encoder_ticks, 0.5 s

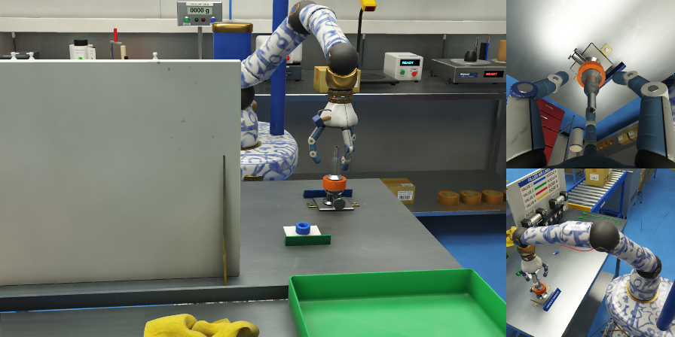R joints -59 40 -53 85 33 72 169, 521 213 976, 0 0 -100, -98 -21 0, 74, tips 0 -45 146, 39 23 146, -39 23 146. Torso joints 496. Base. Camera 1826 -144 1400, -94 11 -32, 11 99 1
1379,2502,1442,3017,2423,2863,3973,74,0,-45,146,39,23,146,-39,23,146,496,0,0,2048

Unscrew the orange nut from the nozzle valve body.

1386,2529,1465,3055,2448,2802,3955,76,0,-46,146,40,23,146,-40,23,146,497,0,0,2048
